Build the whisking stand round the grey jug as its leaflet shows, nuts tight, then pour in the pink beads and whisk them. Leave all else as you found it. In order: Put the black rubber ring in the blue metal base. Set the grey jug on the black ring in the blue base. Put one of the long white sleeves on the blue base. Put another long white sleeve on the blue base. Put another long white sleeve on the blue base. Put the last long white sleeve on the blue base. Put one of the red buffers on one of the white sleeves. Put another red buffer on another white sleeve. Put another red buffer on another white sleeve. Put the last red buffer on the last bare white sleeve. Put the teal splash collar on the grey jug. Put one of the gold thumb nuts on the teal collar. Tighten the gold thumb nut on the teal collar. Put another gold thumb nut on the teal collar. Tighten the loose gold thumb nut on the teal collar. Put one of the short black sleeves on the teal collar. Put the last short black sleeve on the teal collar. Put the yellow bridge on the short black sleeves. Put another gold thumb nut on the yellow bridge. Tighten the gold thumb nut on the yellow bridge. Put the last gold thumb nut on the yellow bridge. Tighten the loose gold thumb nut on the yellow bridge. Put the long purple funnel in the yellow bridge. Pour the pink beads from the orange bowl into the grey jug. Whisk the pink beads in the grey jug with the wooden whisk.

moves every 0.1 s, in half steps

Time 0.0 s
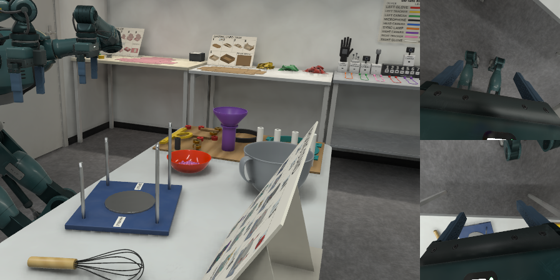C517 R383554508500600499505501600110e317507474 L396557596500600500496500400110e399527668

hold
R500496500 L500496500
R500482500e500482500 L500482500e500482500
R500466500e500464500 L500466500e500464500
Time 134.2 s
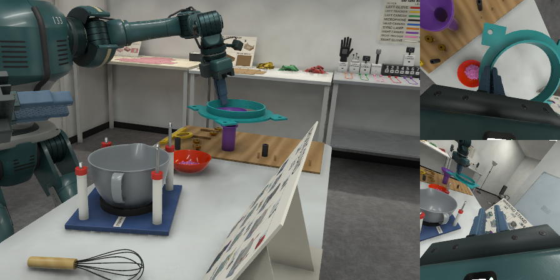C517 R447532396580501560543429444020e337532397 L509557522524597511538501408004e483506592

L403478406499534502500e518478439
L402480410497532500500e516476432
L400486413500530500500e513472425
L398486416500530500500
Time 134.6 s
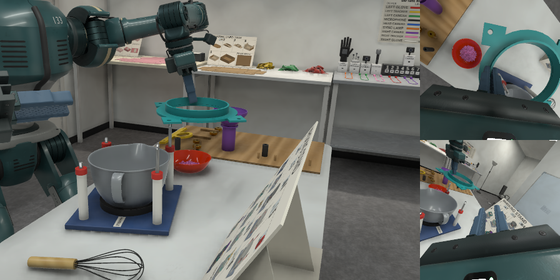C517 R447532396580501560543429444020e337532397 L488553503526596505516501401004e486500578

L394490418499528502500
L393494420499526502500
L398504429499522502500
L407510438497518500500
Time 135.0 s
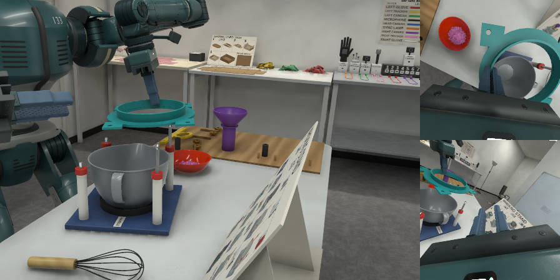C517 R447532396580501560543429444020e337532397 L465552488526597500498501400003e486496558

L432518457
L459522475e492498457
L483516490499500502500
L495506496
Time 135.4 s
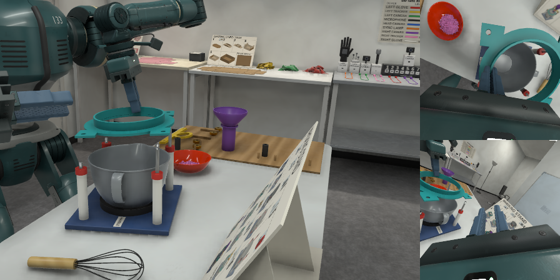C517 R447532396580501560543429444020e337532397 L457556483526597499495500400003e485496547

hold
hold
L500500500500502500500
L503502500500506503500
L506506499501510506500
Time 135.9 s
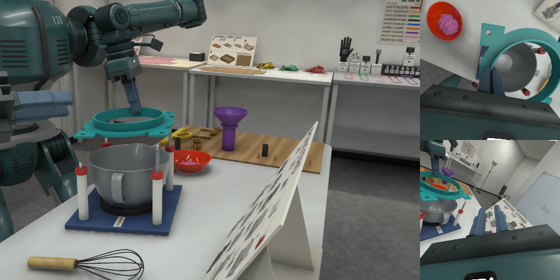C517 R447532396580501560543429444020e337532397 L458556483525597499493500400003e485496548

L507508498500512507500
L505508496500510507500
L504508498499506504500
L501508498
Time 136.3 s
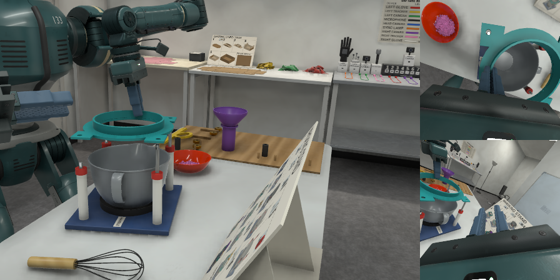C517 R447532396580501560543429444020e337532397 L459558482520598498487500401003e486498549

L500510500
L500510500
L500512500
L500512500
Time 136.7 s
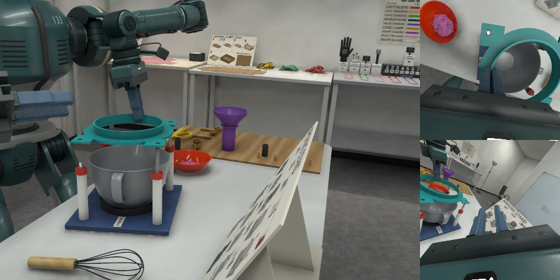C517 R447532396580501560543429444020e337532397 L459561482520598498486500401003e486500549

L500510500
L500510500
L500510500
L500512500
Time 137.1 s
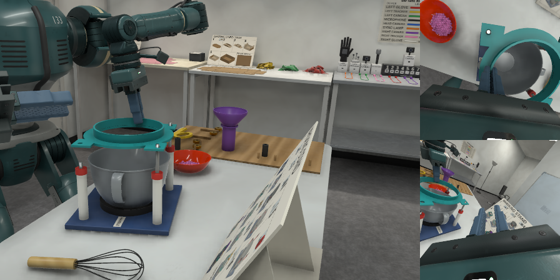C517 R447532396580501560543429444020e337532397 L459563482520598497486500401003e487501549

L500512500502500501500
L500512500
L502514501503500502500
L502514501
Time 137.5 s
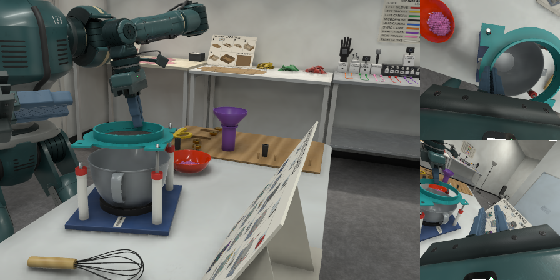C517 R447532396580501560543429444020e337532397 L459565482520598496486499401003e487502549

L502514501
L500516500
L500516500
L500516500
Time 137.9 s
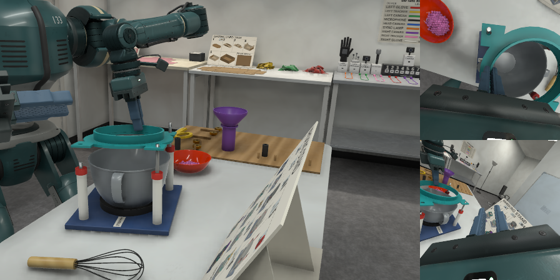C517 R447532396580501560543429444020e337532397 L459567483521598496486499401004e487503549

L501516498
L501516498
L501510498
L502510501
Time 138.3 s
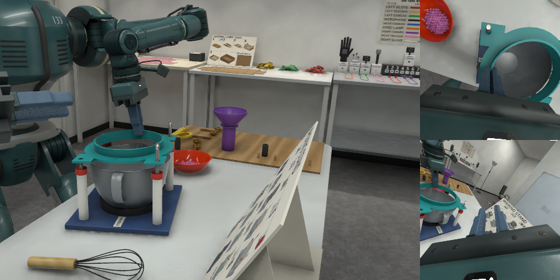C517 R447532396580501560543429444020e337532397 L459570482519598498486501401003e487505548

L502512501
L503512500
L501510498
L501510498
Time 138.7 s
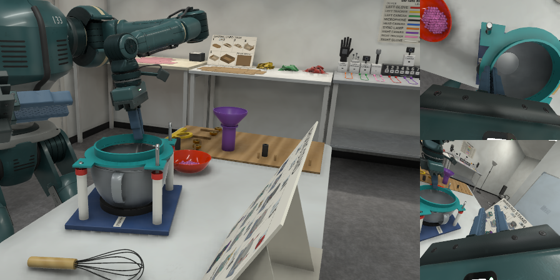C517 R447532396580501560543429444020e337532397 L459573483519598498486501401003e487506548

L501510498
L503510500
hold
hold
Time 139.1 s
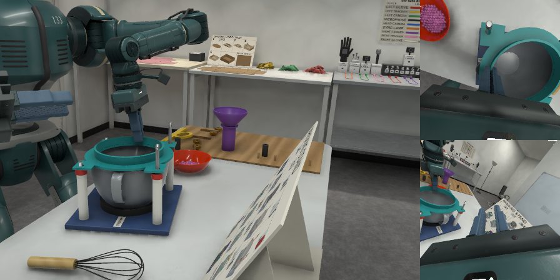C517 R447532396580501560543429444020e337532397 L459574483518598498486500401003e487507548

hold
L500500500500500500500
hold
hold
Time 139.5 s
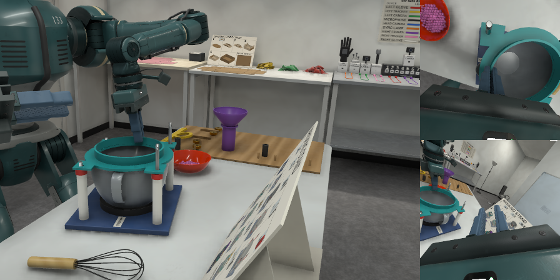C517 R447532396580501560543429444020e337532397 L459574483517598498486500401003e488507548

hold
L500500500500500500515
L500500500500500500513
hold
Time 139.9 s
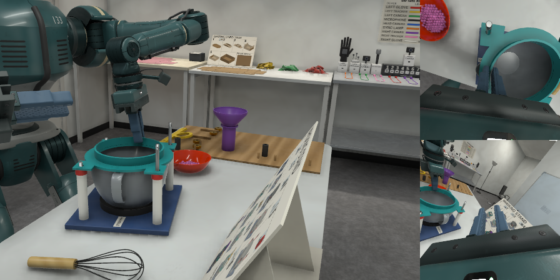C517 R447532396580501560543429444020e337532397 L459574483517598498486501401012e488507548

hold
hold
hold
L500482500499500494527
L502460504
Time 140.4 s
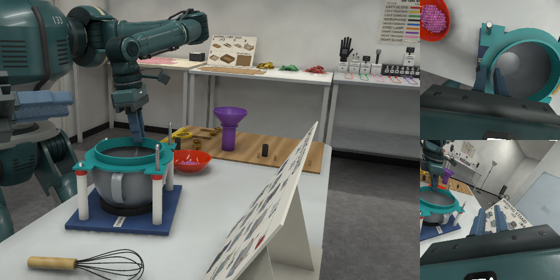C517 R447532396580501560543429444020e337532397 L459573483519598498486501401020e487507548

L506438519
L515430541
L525438574
L534458602
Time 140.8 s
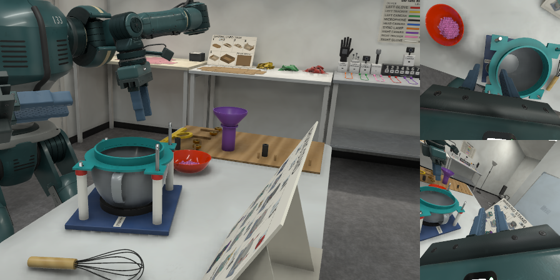C517 R447532396580500560543429444020e337532397 L462560491520598497486500401043e488501559

L542482621500492503500
L544498628500482503500e478518650
L543510629501470506500
L543516629501462506500
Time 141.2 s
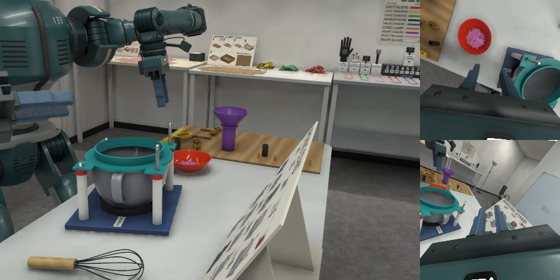C517 R447532396580500560543429444020e337532397 L472558517518598499498499400043e484505590

L542522631500454507500
L542528631498448509500
L543532629498444509500
L544534625497444508500
